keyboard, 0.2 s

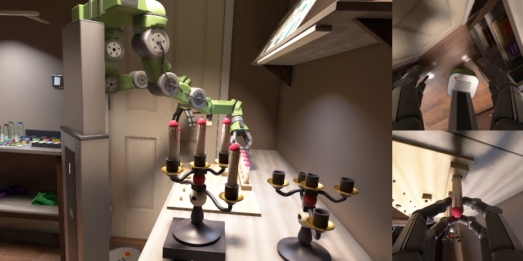R 242 309 1290, 12 77 -63, 98 0 18, 15, tips 19 -16 146, 18 15 147, -18 6 142, -18 -6 142. L -70 251 1684, 0 100 0, 76 0 -65, 126, tips 18 74 147, 18 -74 147, -18 -74 147, -18 74 147. Base. Camera 1217, 1 17 99, 100 -4 0

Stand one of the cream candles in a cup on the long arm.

R> d4 r20 s5 x15
